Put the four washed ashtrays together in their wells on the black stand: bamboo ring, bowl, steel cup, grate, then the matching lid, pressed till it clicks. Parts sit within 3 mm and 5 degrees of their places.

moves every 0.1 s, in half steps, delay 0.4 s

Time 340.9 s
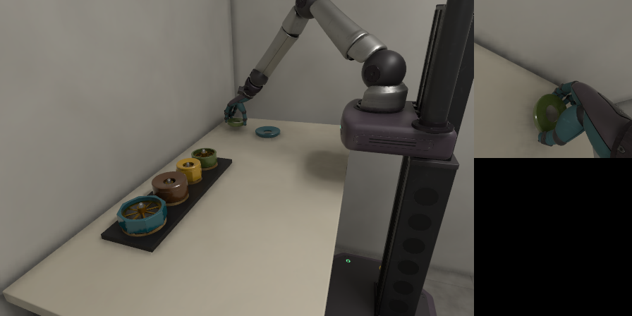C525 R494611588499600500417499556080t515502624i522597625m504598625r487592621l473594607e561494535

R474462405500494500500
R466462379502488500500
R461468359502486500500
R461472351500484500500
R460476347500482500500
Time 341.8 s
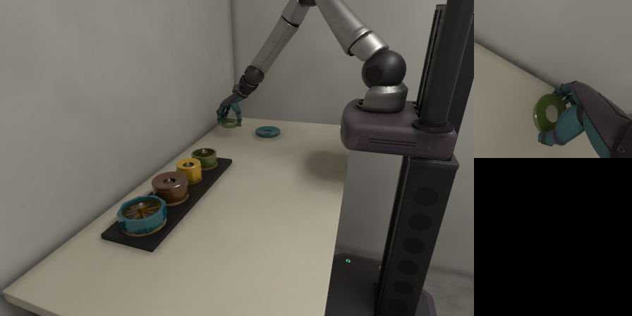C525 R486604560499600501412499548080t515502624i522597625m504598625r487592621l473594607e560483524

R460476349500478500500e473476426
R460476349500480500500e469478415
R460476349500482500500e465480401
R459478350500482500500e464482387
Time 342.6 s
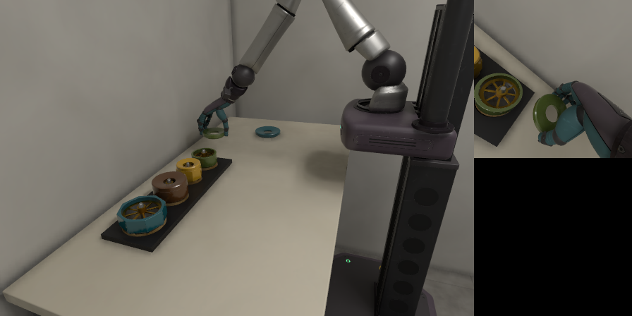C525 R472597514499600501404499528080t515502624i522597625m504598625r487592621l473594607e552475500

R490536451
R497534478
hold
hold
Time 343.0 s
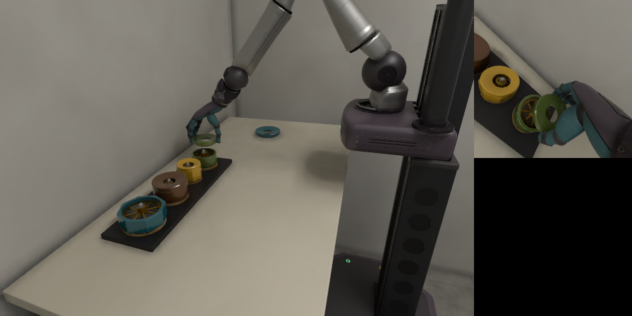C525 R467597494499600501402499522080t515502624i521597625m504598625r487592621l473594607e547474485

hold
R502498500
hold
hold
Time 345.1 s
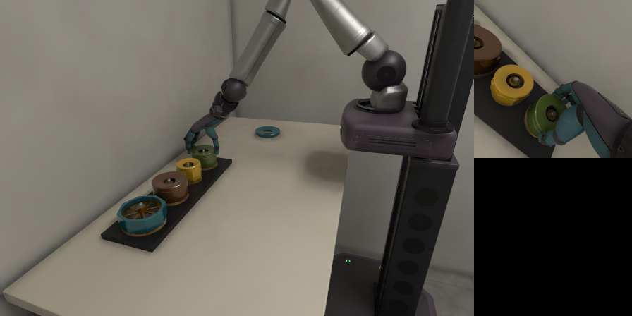C525 R466604491499600501402499521080t515502624i521597626m504598625r488593621l473594607e543479492

Rt500511500i500494501m500496500r500499500
Rt500499500i500499500m500499500r500499500
Rt500498500i500502500m500502500r500502500l500502499
R502498501t500496500i500502500m500504500r500505500l500504498
Rt500492500i500506499m500507500r500507500l500507496
Rt500492500i500506499r500508500
Ri500504499m500501500l499506497
Ri500499501m500498500
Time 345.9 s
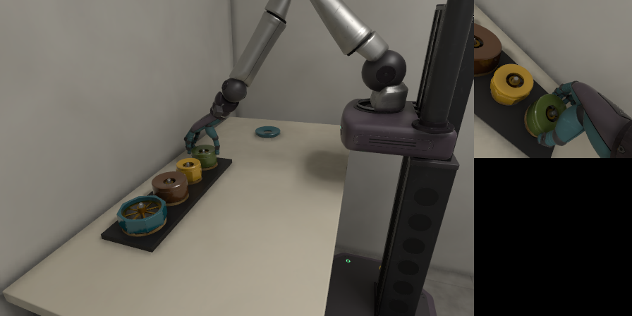C525 R466604492499600501402499521085t515499624i521599625m504599625r488594621l473595607e543480492

hold
hold
R502492501
R500484502
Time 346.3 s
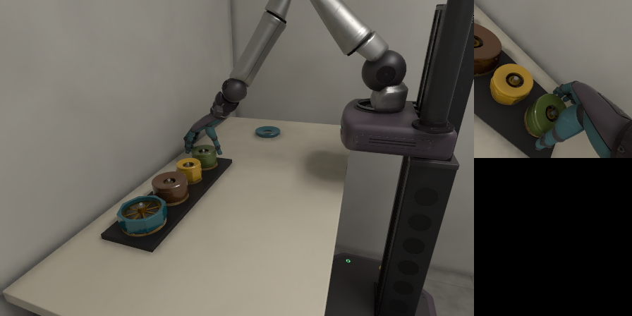C525 R466604492499600501402499521096t515491624i521604624m504604625r488602621l473599605e543480492

R500474502498498500500
R499470502498500499500
R499474502
hold
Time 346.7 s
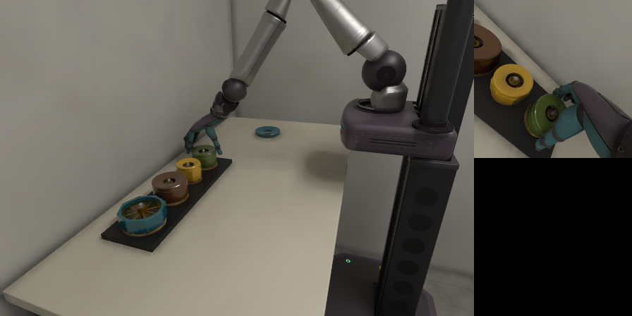C525 R466604492499600501402499521096t515491624i521602625m504603625r488603621l473600605e544479491

hold
hold
Rt500513500i500490500m500488500r500487500l500489504
Rm500487500
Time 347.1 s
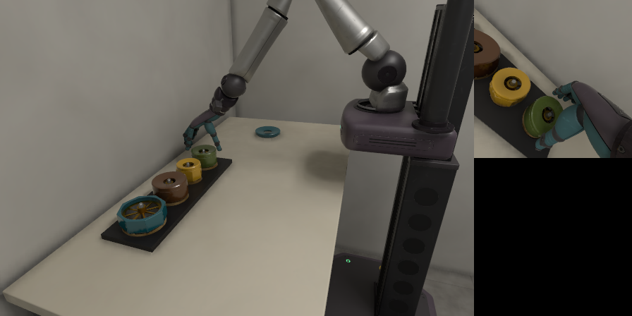C525 R466600492500600500402500521096t515491624i521602625m504603625r488603621l473600605e545477485

Rt500511500i500490499m500488500r500487500l500493503
Ri500492499l499499500
Rt500505500i500495500m500495500r500496500
Rt500503500i500499500m500499500
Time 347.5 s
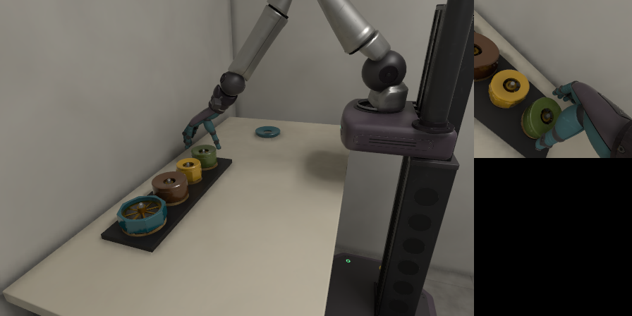C525 R466600492500600500402500521083t515498625i521596626m504597625r488596621l473593608e545476484

Rt500510500i500497500m500498500
Rt500503500
R502500501t500510500i500492500m500496500
R502506501t500497500i500500501m500499500
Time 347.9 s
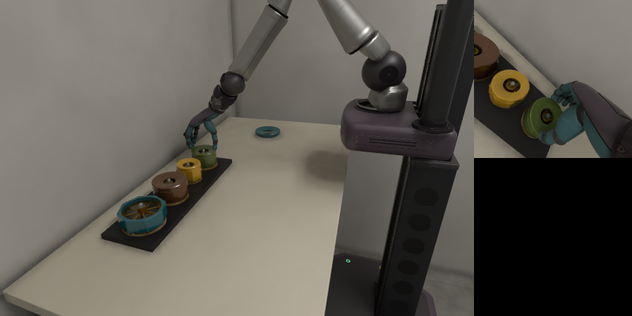C525 R466600492500600500402500521065t515507624i521587625m504587625r488586621l472588609e545476484

R502514501i500502500
R502520500e493518547
R504526501e490520552
R504532501t500497500i500503500e488524550
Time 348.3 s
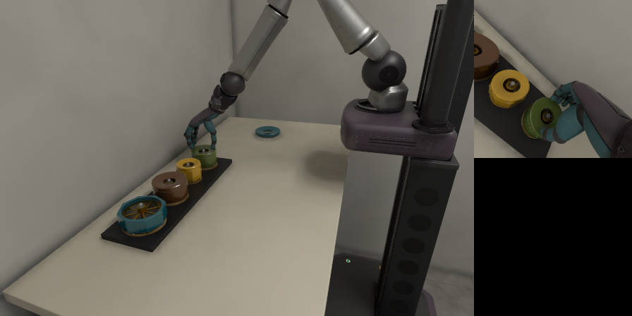C525 R466600492500600500402500521055t515514625i521582625m504585625r488586621l472588609e545477484

R504534501t500497500e486524543
Rt499496500e487524540
R506528499e491518529
R506516499m500503502e498508515
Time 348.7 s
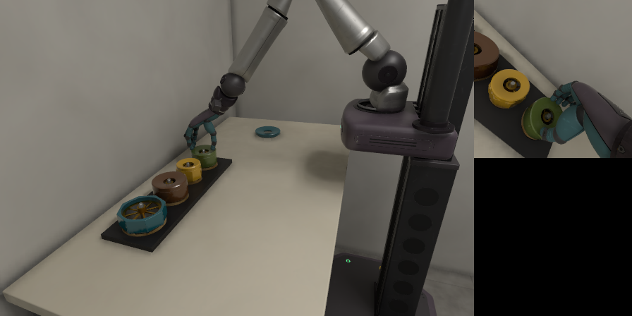C525 R465601492500600500402500521059t515510624i521585625m504584624r488586621l472588609e544478489

R506504499e502500501
R506490499t499496501e507492486
R506484499m500503502e507488480
Rm500503502e506490482
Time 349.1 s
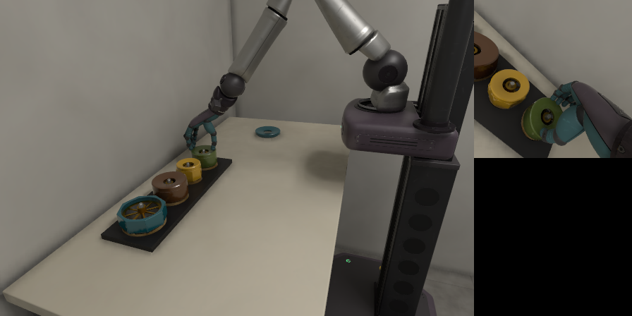C525 R465601492500600499402500521060t515509624i521585625m504584624r488586621l472588609e544478488

Rt501501500m500501501e503494489
R502492501t501502500m500499499e503498495
Rt501503500m500498499e500500498
Re500500498
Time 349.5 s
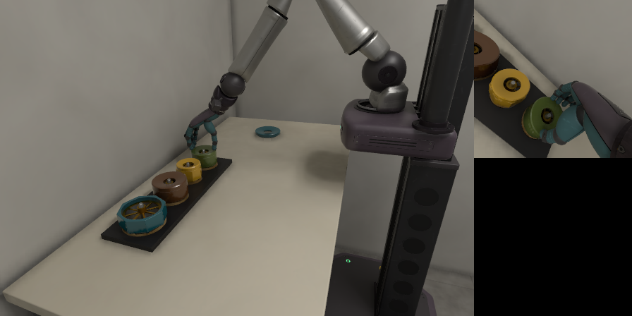C525 R466600492500600500402500521065t514506625i521586625m504587626r488586621l472588609e545477485

Rt500501500e500500500
Re498500500
Re498500500
Re498500500
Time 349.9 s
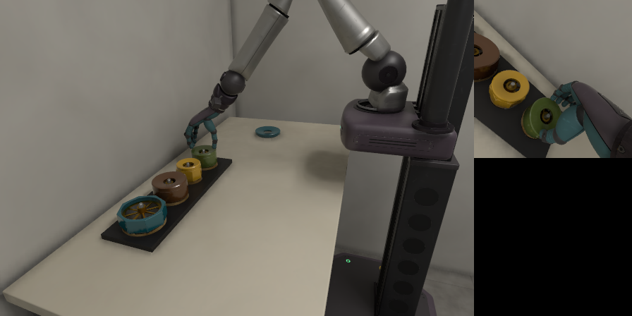C525 R466599492500600500402500521063t515508625i521586625m504586626r488586621l472588609e545476485

Re500502500
Re500502500
Re500502498
Re498500499
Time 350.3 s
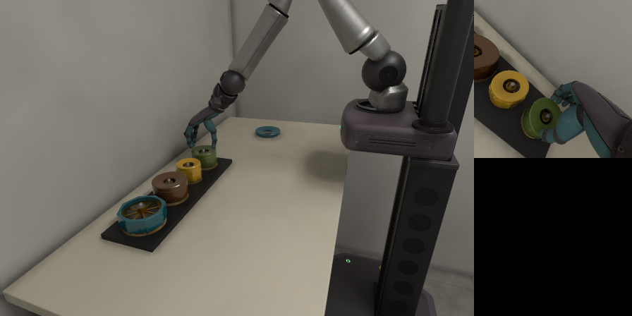C525 R466599492500600500402500521062t515508625i521586625m504586626r488586621l472588609e545476485

Re498500499
Re498500500
Re498502500
Re500502500
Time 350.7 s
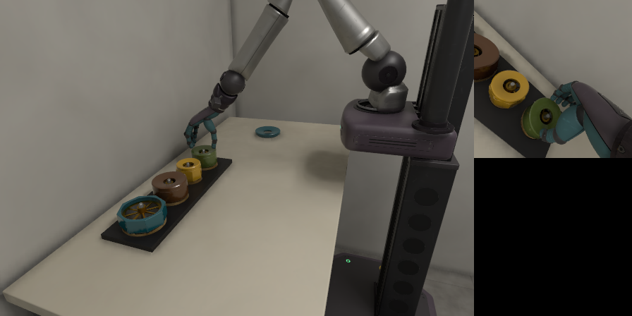C525 R466599492500600500402500521062t515508625i521586625m504586626r488586621l472588609e546476485

Re500502500
R511492510t500488500i500512500m500512500r500511500l501508497
R523482525500502502500t500478498i500516500m500521499r500520499l500519491
R544482551500506502500t500474494i500526493m500529493r500525496l500524487
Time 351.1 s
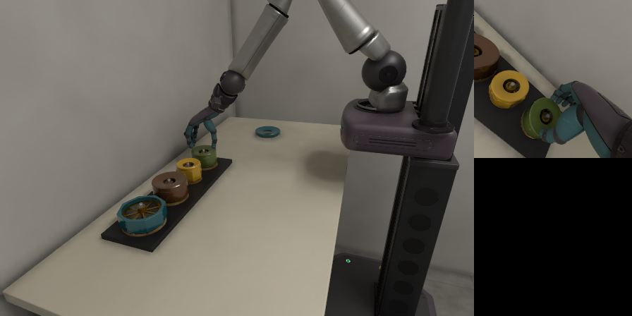C525 R466599492500600500402500521062t515508625i521586625m504586626r488586621l472588609e545476485

R565488579500510502500t498483494i500520493r500518495
R582500599500514500500t498487494i500514493r500512495
R589508610500518502500t500494496r500507497l500503497
R593516611500522502500r500504498
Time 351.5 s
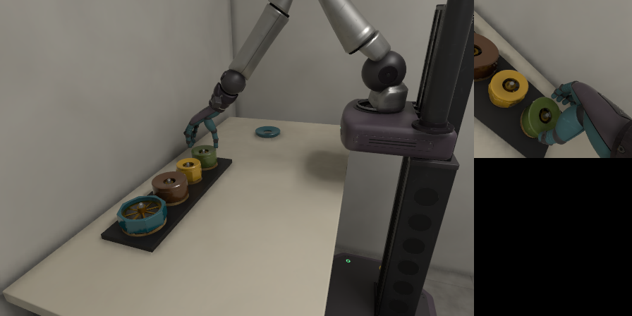C525 R468597495500600500403500522096t515488623i521603624m504606624r488605620l472605601e548475488

R593520611500524502500
R594522613500524502500e568514601
R594524613500526502500t500499500e569516594
R594524613500526502500e571520587
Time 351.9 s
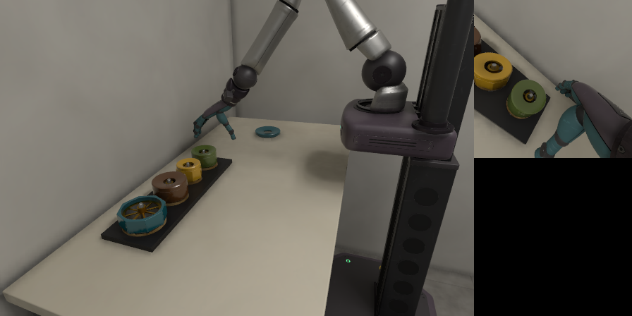C525 R479598508499600501404499529096t514477617i521616618m504617619r488617616l472613596e558473506

R594526613500526502500
R594524613500526502500
R594526613500526502500
R594524613500526502500
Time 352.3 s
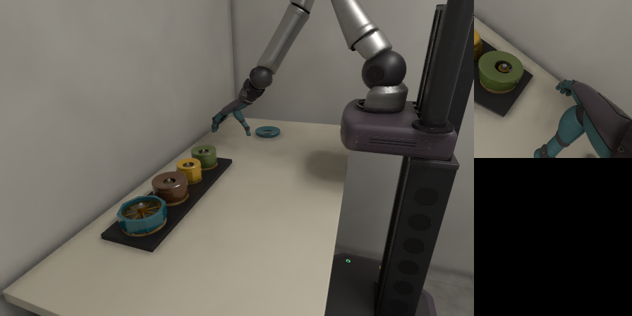C525 R493601526499600501409498542096t515477617i521617617m504617619r488618615l473612597e568476521

R593526611500524502500
R593526609500522502500e579530553
R590526605502518500500e578532551
R579526594502516500500e571532544
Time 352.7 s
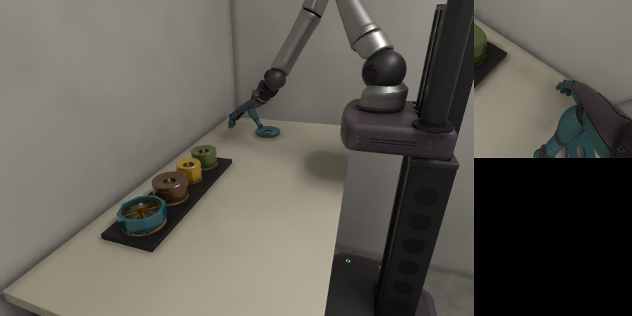C525 R507605544498600502416497554096t515477617i521617617m504617619r488618615l473612597e580479531

R564526575e556530536
R546522551500508500500e539524525
Re522516515
hold
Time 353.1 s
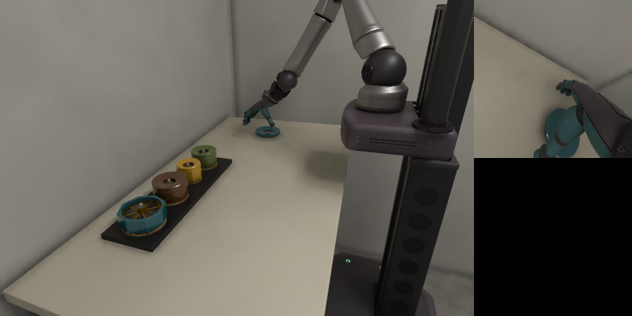C525 R521609561497600502423496563096t515477617i521617617m504617619r488618615l473612597e592484539

hold
hold
hold
hold
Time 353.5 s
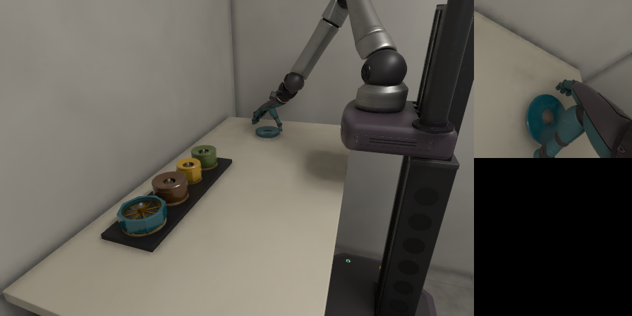C525 R528613569497600502426497567096t515477617i521617617m504617619r488618615l473612597e597487543

hold
R500498498
hold
hold
Rl499503498
R501498498
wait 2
R501514498
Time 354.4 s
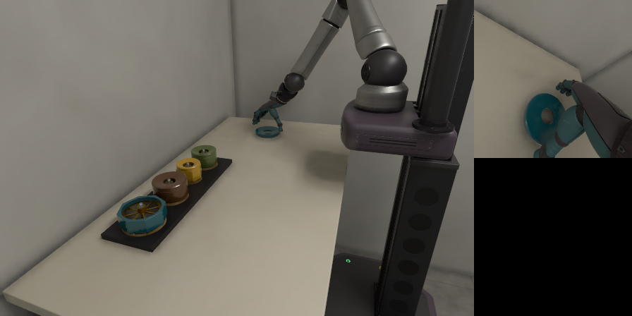C525 R528613569497600502426497567096t515477617i521617617m504617619r488618615l473613596e597487543

R501526498
R500536498
R500532500
R500522500
hold
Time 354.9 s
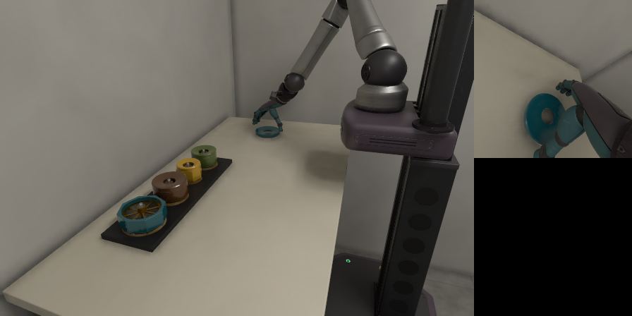C525 R528614569497600502426497567096t515477617i521617617m504617619r488618615l472615594e597488544

R501504498
Rt500503502i500496503m500495503r500495503l500495504
Rt500505503
Ri500495503m500495503r500496503l500495504
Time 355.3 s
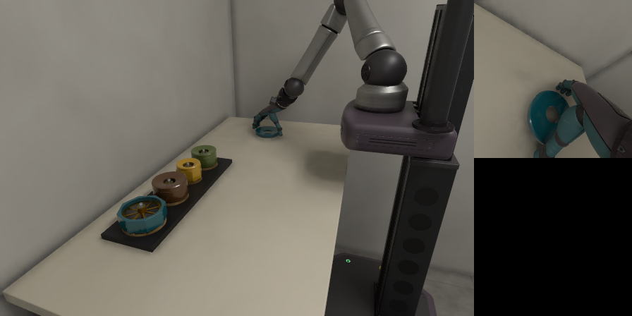C525 R528619569497600502426497567096t515477617i521617617m504617619r488618615l472615594e596492547

Ri500494504m500496503r500496503l500496503
Ri500495503m500496503r500496503l500496503
Rt500504502i500493503m500495502r500495503l500493504
Rt500505503i500496502m500494502r500494502l500494504
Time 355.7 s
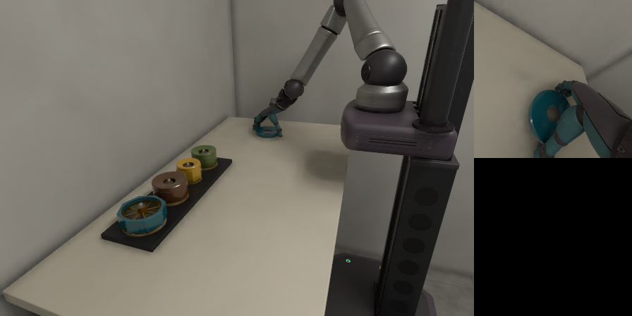C525 R528619569497600502426497567096t515480619i521613620m504613621r488613618l472611598e596492547

Rt500505503m500495501r500494501
Rt501501500m500496501r500494500l500499500
Rt501508503i500496501m500498500r500495500l501497501
Rt500515505i500492503m500496501
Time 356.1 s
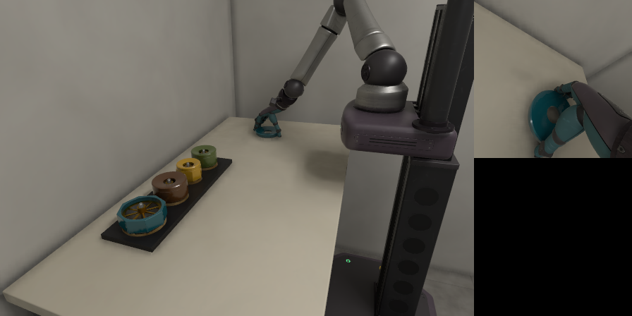C525 R528619569497600502426496567096t514482621i521607624m504607625r488608621l472603603e596492547

Rt500523506i499490503m500495501l500499501
Rt500526506i499490503m500494501r500497501
Rt500524506
Ri500489503
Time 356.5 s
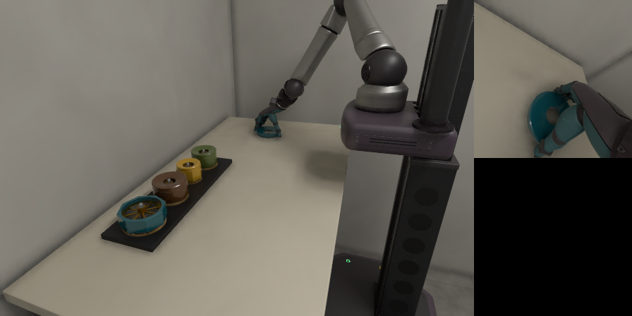C525 R528619569497600502426496567096t515481621i521606624m504605625r488602621l472600604e596492547

Ri500488504
R502500500
R502492500
R502482500
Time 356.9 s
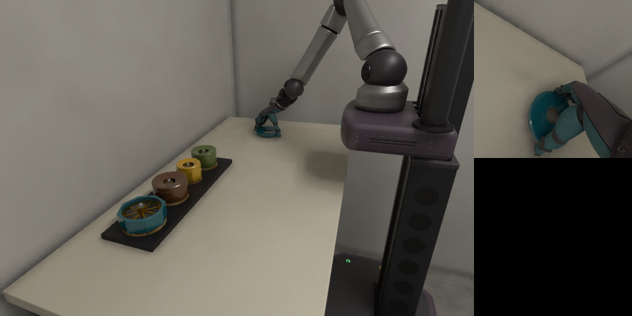C525 R528619569498600502426497567096t515484622i521606624m504606625r487603621l472600605e596492546

R502468500t499522505
R502458500
R501464498
R501474498
hold
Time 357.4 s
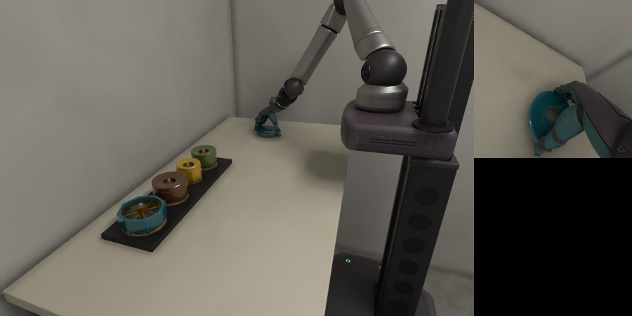C525 R528617569498600502426497567096t515484622i522606624m504606625r487603622l472600605e596490545

Rt498521505m501492501r501496501
hold
hold
R499472494
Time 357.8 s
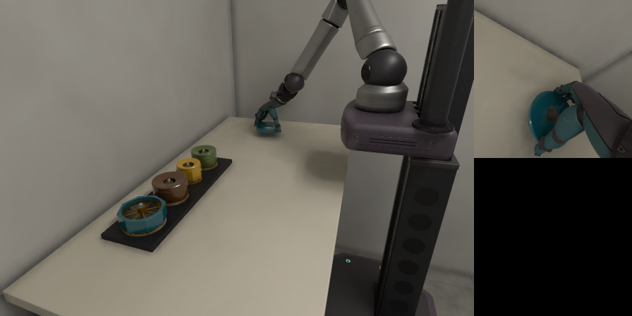C525 R528612569497600502426497567096t515484622i522606624m504606625r487603622l472600605e596486542

R495446487500498502500
R480426462500496502500
R462424431500494500500
R445436402500490500500
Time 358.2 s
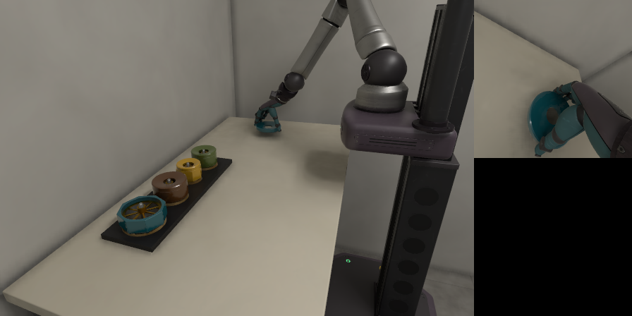C525 R528612569497600502426497567096t514484622i522606624m504606625r488603622l472600605e596486542

R432454385500488500500
R430470375500486500500
R427482372500484500500e434478448
R426488370500484500500e433486453
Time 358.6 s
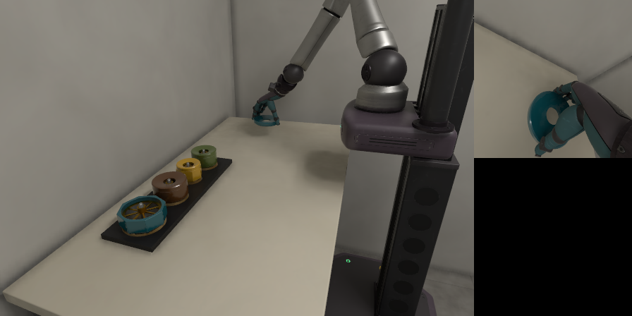C525 R523601561497600502424496565096t514484622i522606624m504606625r488603622l472600605e592476531

R426490370500482500500t500521505i498489503m500493501e436492456
R426492368500480500500e433496455
R426492368500480500500e433498453
R426494368500480500500e432500451
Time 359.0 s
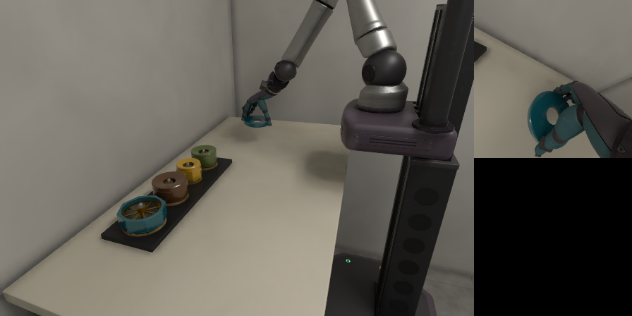C525 R512598542497600502419496559096t514484622i522606624m504606625r488603622l472600605e582471522

R426494370500478500500e434504450
R426494370500478500500e436506450
R426492370500476500500
R426492370500476500500
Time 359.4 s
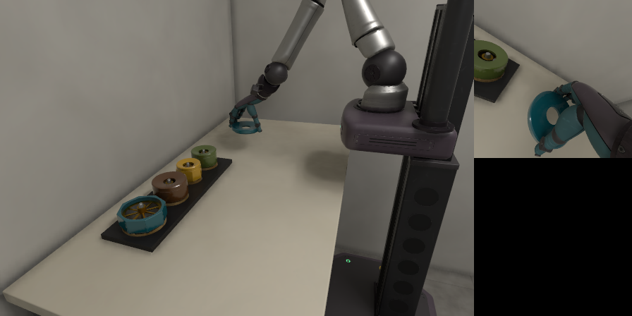C525 R498597519497600502413496549096t514484622i521606624m504606625r488603622l472600605e571470515

R425492370500476500500
R426494370500476500500e440518451
R426494370500478502500
R426494370499478502500
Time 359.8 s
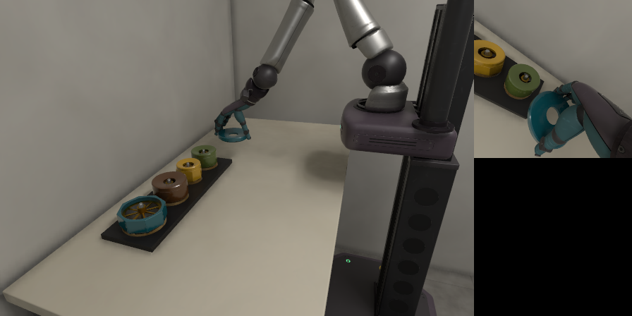C525 R488596501497600502408496539096t514484622i521606624m504606625r488603622l472600605e562471507

R426494370499478502500
R426492370498476500500
R426492370500476500500e445534452
R427492372500478500500e446540456
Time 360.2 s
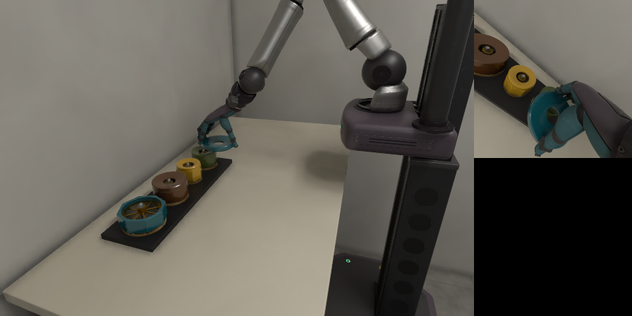C525 R476596481496600501404496527096t514484622i521606624m504606625r488603622l472600605e552474499

R427492372500478500500
R427492372500480500500
R426492370499480502500
R426492370499482502500t499520505r501496501
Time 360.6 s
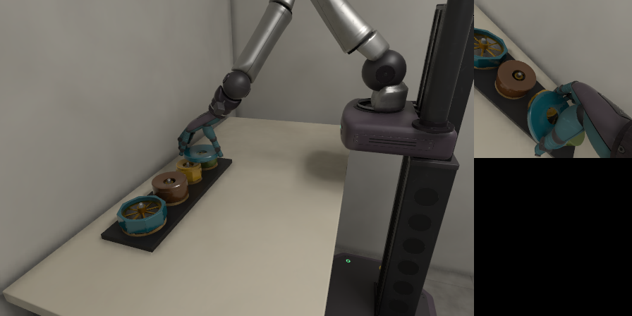C525 R464595461497600501401496515096t514484622i521606624m504606625r488603622l472600605e544479491

R426492370499482502500
R427492372500484500500
R429496373500484500500
R433508381500488500500
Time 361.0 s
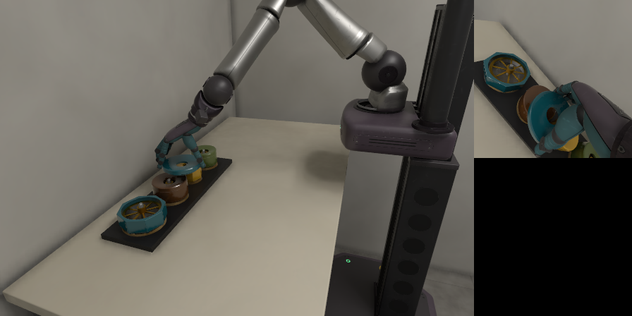C525 R452594441496600500400496504096t514484622i521606624m504606625r488603622l472600605e535487485

R440524391500490502500
R456540420
R473546451499496502500
R488536478
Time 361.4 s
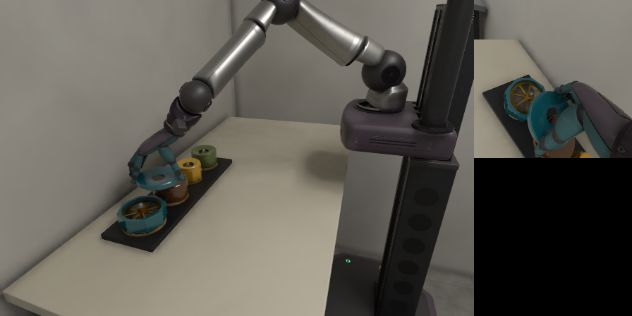C525 R439595419497600500400497495096t514484621i521606624m504605625r488603622l472600605e526499476

hold
hold
hold
hold
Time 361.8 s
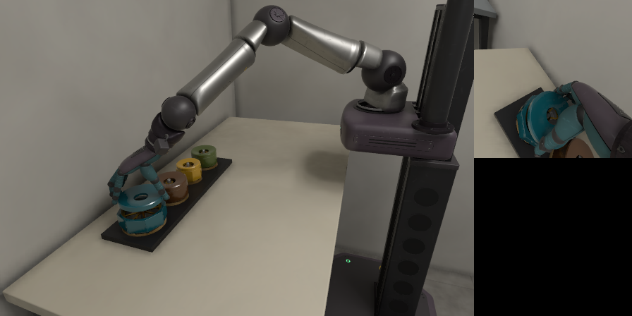C525 R434601410497600500400497493096t514484621i521606624m504605625r488603622l472600605e522509469

hold
hold
Rt498520505r501497501
R505496503
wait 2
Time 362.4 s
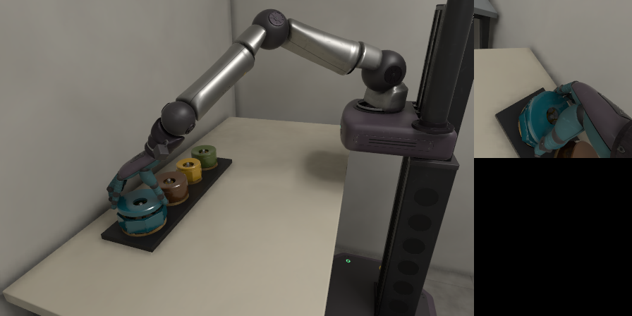C525 R434602410496600499400496493096t514484621i521606624m504605625r488603622l472600605e521510469

hold
hold
R500498502502500500500
R500502502504500499500
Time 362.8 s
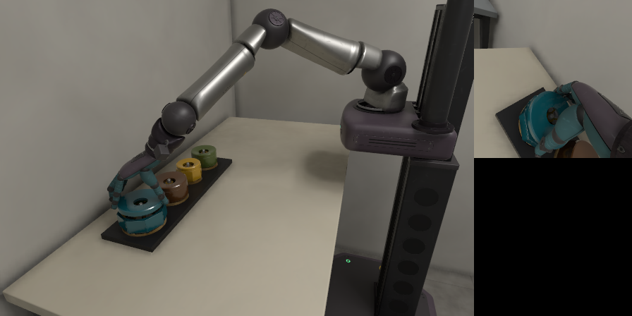C525 R434602410496600499400496493096t514484621i521606624m504605625r488603622l472600605e521510469

R502506501t500519505
R502510501
R504512501
R502512501
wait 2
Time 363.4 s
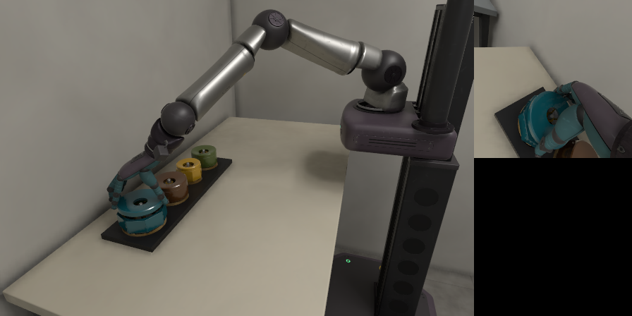C525 R434603410497600501400497493096t514484621i521606624m504605625r488603622l472600605e521511468

hold
Rt500514504i500491503m500495501r500498500
Rt500505502i500497501m500498500r500499500
Rt500499500i500501500m500501500r500501500l500501500
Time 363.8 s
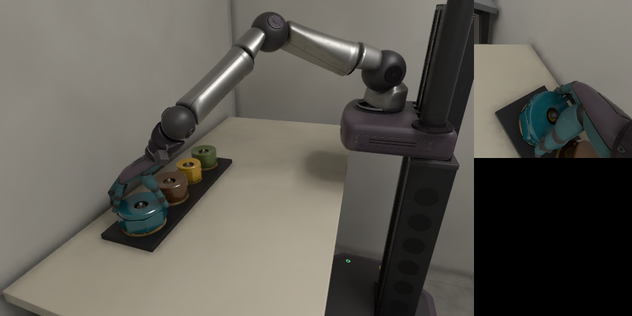C525 R434605410497600501400497493096t514483621i521606624m504605625r488603622l472600605e521512468

Rt500496498i500506497m500503498r500503500l500503499
Rt500496497m500505497r500506498l500504498
Rt500494496i499507495m500508496r500510495l500511493
Rt500497498i499503496m500506497
Rt501500500i500505496l500507495
Ri500502499
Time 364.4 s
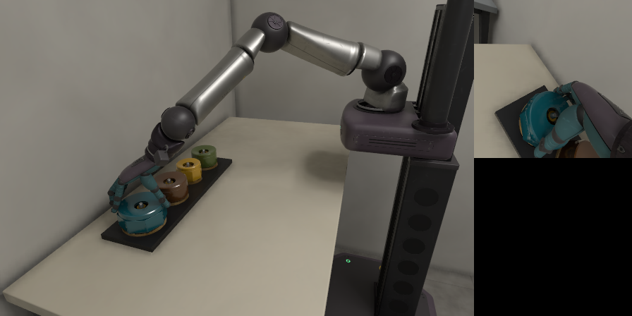C525 R434605410497600501400497493096t514478619i521609623m504609623r487607621l472603603e521512468

hold
Rt500502500
hold
hold
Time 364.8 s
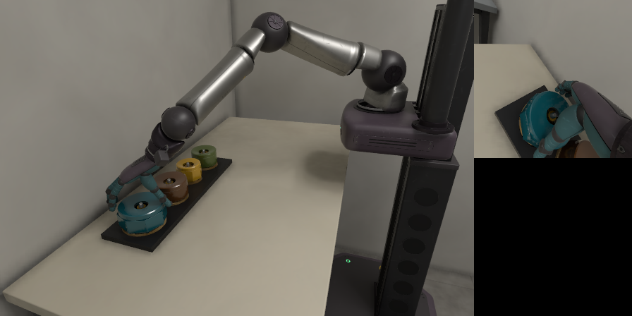C525 R434605410497600501400497493096t515478619i521614619m504614621r487614617l472611598e521512468

hold
R502494501
R502484501
R503474503500500498500
R505468505499500494500
R506470507
R504478507
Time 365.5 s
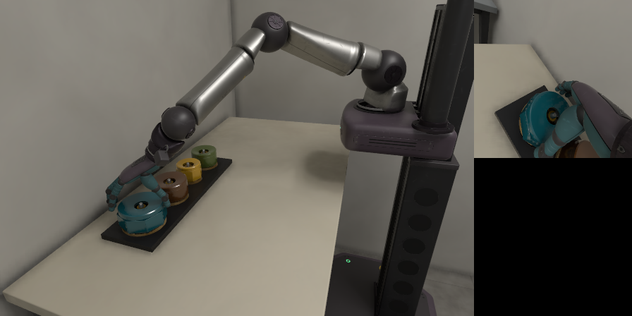C525 R434604410497600501400497493096t515480619i521614620m504614621r487614617l472611598e521511468

hold
R502492501500500498500
Rt500505503i500494504m500494504r500495503l500491506
Rt500512506i500488506m500488505r500489504
